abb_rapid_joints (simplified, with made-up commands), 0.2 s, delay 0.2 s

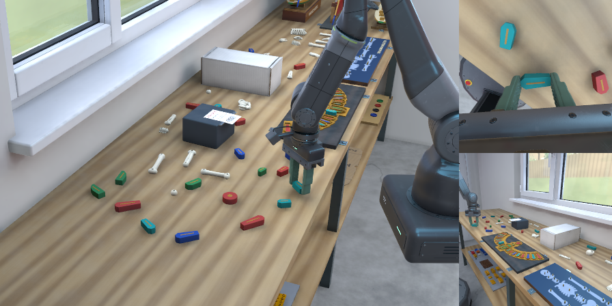R joints 11 41 118 0 22 -38, 371 -129 29, 0 0 -100, 45 -89 0, 43. Torso joints 427. Base. Camera 623 1234 833, -5 -88 -47, -100 4 3
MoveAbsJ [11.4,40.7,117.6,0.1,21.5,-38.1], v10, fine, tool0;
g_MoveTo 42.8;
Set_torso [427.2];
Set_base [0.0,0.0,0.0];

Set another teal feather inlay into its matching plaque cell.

MoveAbsJ [21.9,32.8,114.9,0.3,32.3,-49.7], v300, fine, tool0;
g_MoveTo 34.8;
